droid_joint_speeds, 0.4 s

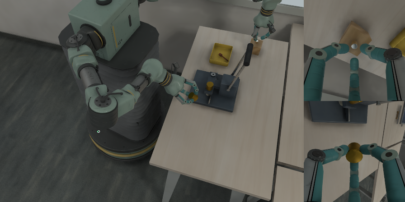R joints 102 43 -108 136 -155 72 -78, 491 -94 145, 60 34 -73, 80 -34 50, 24, tips 0 -20 146, 17 10 146, -18 10 146. L joints 86 40 -77 45 -139 117 -143, 623 435 101, 0 0 -100, -32 -95 0, 25, tips 0 21 146, 17 -10 146, -18 -10 146. Torso joints 258. Base. Camera 747 -793 1163, -32 48 -82, 87 49 -5

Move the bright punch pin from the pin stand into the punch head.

[0.00, 0.00, 0.00, 0.00, 0.00, 0.00, 0.00, 0.93, 0.000, 0.000, 0.000, 0.000, 0.000, 0.000, 0.000, 0.000, 0.000, -0.11, 0.00, 0.03, 0.00, 0.03, -0.12, 0.06, 0.87, 0.000, -0.001, 0.000, 0.000, -0.001, 0.001, 0.002, 0.001, 0.001, 0.000, 0.000, 0.000, 0.000]
